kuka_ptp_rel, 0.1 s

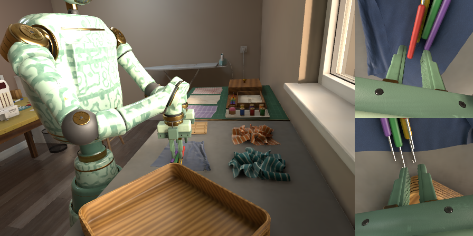R joints 49 22 -62 94 88 -120 0, 442 -105 69, 0 -1 -100, 99 16 0, 14. L joints 38 3 -48 88 79 -138 22, 426 22 69, 0 1 -100, -99 -15 0, 23. Torso joints 370. Base. Camera 670 -792 454, -28 90 -33, 96 27 -8

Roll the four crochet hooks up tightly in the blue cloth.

R: PTP_REL {A1 0.02, A2 -0.06, A3 -0.02, A4 -0.06, A5 0.00, A6 -0.02, A7 0.02}
L: PTP_REL {A1 -0.20, A2 0.47, A3 0.14, A4 0.20, A5 -0.16, A6 0.37, A7 -0.52}
